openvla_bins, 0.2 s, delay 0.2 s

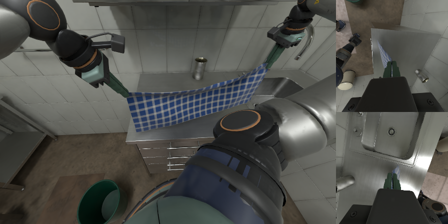R 454 -214 509, 15 53 83, 22 80 -55, 3. L -143 -64 370, 21 34 92, -26 -88 39, 2. Head -48 48. Camera 1396, 0 -67 -74

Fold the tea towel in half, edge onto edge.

128 128 128 128 128 128 7 128 128 128 128 128 128 7 128 128
